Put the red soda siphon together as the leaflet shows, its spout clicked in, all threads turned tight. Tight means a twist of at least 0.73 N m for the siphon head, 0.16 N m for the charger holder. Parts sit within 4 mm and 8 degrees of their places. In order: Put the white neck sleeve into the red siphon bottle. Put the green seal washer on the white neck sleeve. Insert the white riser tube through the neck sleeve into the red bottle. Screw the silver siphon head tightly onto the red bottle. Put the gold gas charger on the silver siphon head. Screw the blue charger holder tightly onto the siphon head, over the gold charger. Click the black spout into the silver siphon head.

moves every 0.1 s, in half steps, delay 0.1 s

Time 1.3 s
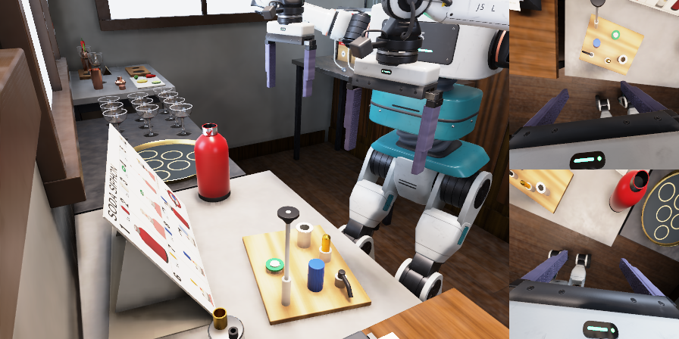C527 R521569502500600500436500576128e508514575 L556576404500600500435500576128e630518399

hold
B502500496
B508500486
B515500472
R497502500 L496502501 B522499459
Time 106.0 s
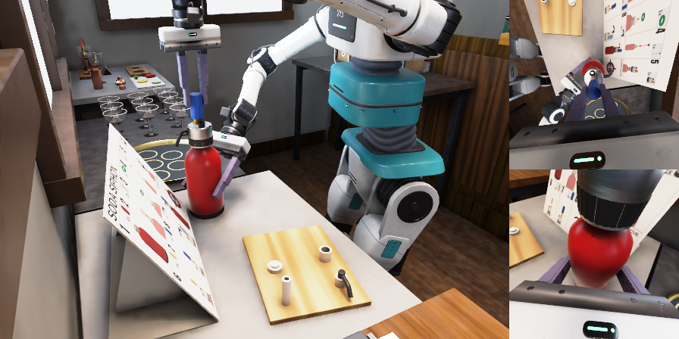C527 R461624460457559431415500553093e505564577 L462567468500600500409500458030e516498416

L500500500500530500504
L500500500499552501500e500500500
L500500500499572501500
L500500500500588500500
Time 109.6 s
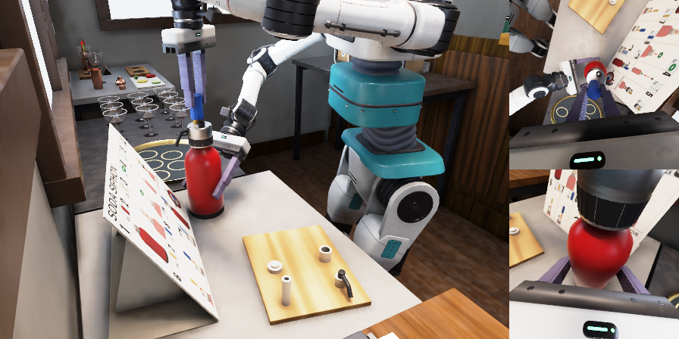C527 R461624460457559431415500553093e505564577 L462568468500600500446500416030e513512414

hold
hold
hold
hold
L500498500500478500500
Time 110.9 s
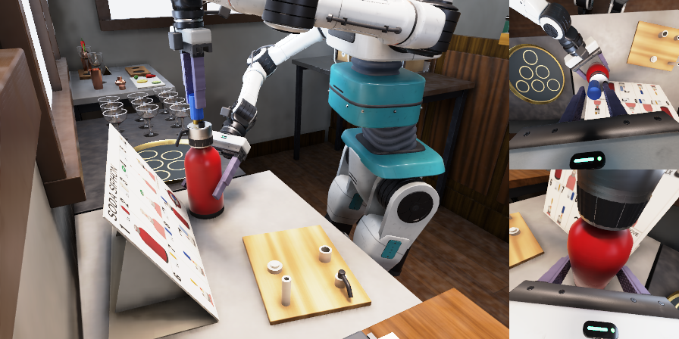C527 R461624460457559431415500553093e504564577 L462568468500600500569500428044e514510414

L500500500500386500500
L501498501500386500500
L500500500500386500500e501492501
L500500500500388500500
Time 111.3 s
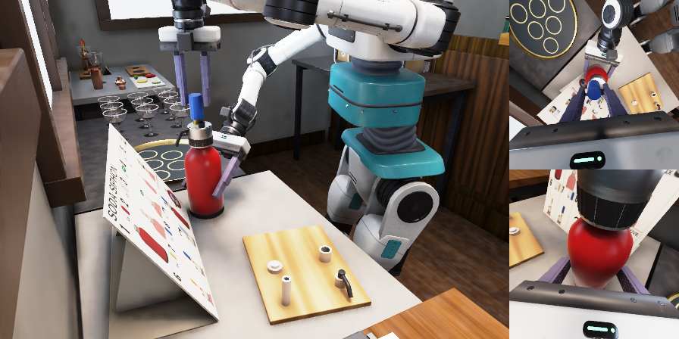C527 R461624460457559432415500553093e505564577 L462568468500600500600500506044e514508414

L500498500500388500500
L501500499501386499500e500488503
L501500499501386499500
L500500500500388500500
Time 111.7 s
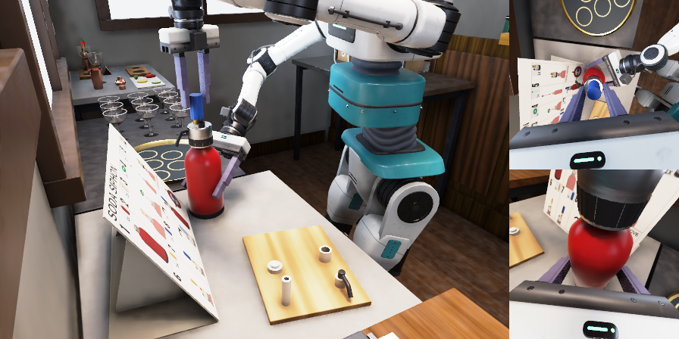C527 R461624460457559431415500553093e505564577 L462568468500600500560500580044e515506414

L501500501500388500500e503490500
L501498501500386500500
L500498500500386500500
L500500500500388500500e503486503
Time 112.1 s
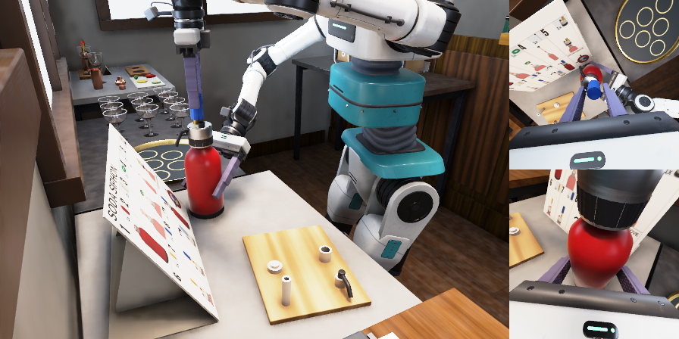C527 R461624460457559431415500553093e505564577 L462568468500600500478500598044e515504415

L500500500500388500500
L500500500500386500500
L500500500500386500500e504484504
L500500500500386500500
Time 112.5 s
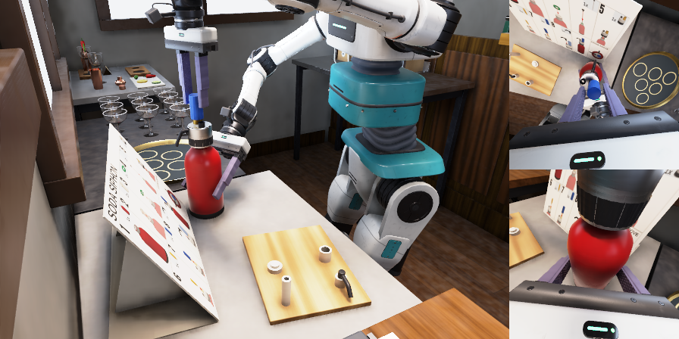C527 R461624460457559431415500553093e505564577 L462568468500600500412500547044e516501416

L501498501500388500500
L500500500501404501500
L500500500501424501500e503490500
L501500499500454500500
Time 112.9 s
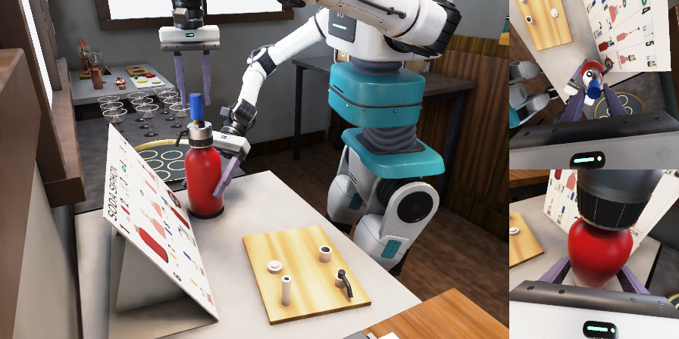C527 R461624460457559431415500553093e505564577 L462568468500600500404500471044e516498416

hold
L500500500500498500500
hold
L500500500500500500481
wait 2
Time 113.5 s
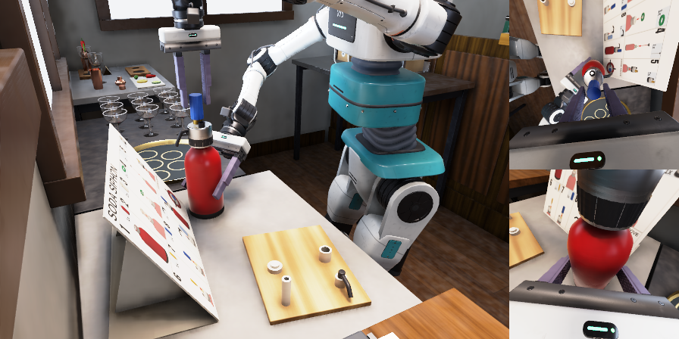C527 R461624460457559431415500553093e505564577 L462568468500600500409500458044e516498416

hold
hold
hold
L500500500500502500493
L501500501500518500504
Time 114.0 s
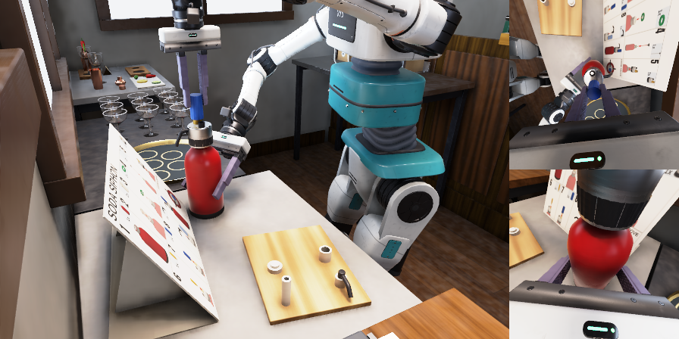C527 R461624460457559431415500553093e505564577 L462568468500600500409500459030e516498416

L501500501500542500500
L500500500500564500500
L500500500500580500500e499506499
L500500500500594500500
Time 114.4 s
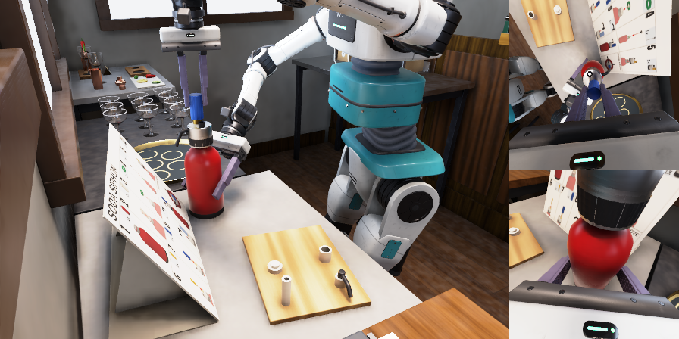C527 R461624460457559431415500553093e505564577 L462568468500600500400500495030e516500416

L501500501500602500500
L500500500500606500500e497510497
L500500500500608500500
L500500500500608500500
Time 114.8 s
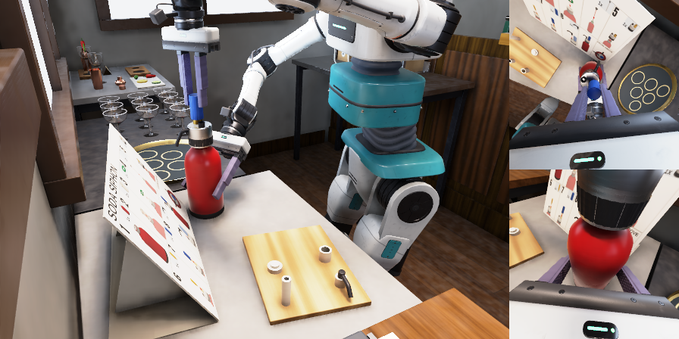C527 R461624460457559431415500553093e505564577 L462568468500600500425500567030e515502415

L500500500500608500500e499508499
L500500500500608500500
L501500501500608500500
L501500501500608500500
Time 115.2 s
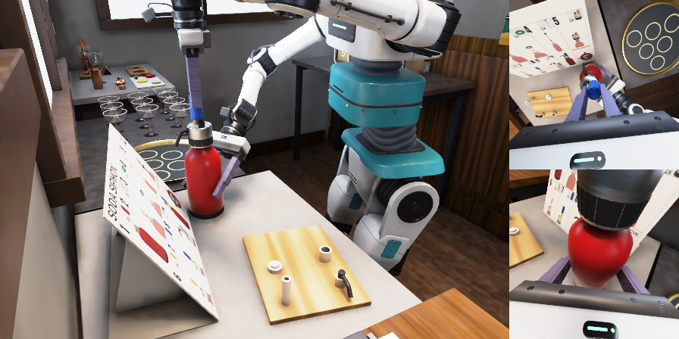C527 R461624460457559431415500553093e505564577 L462568468500600500498500600030e515505415

L500500500500608500500e499504501
L500500500500608500500
L501500501500608500500
L501500501500606500500
